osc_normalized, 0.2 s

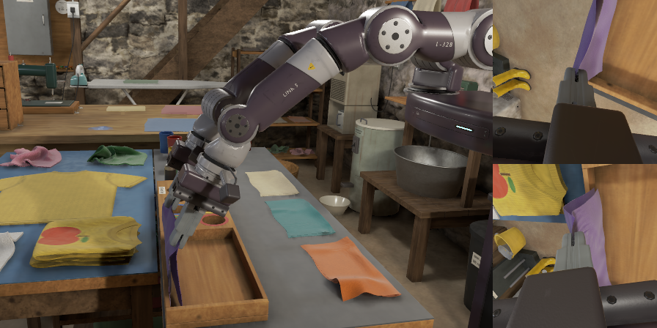R 710 -72 137, 45 0 -89, -89 -1 -45, 2. L 707 109 139, 45 0 -89, -89 0 -45, 2. Base. Camera 749 837 486, -20 -94 -28, -98 20 3

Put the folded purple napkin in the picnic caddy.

[-0.050, 0.001, -0.055, 0.008, 0.012, 0.000, 0.98, -0.043, 0.003, -0.059, -0.003, 0.023, 0.001, 0.99, 0.000, 0.000, 0.000]
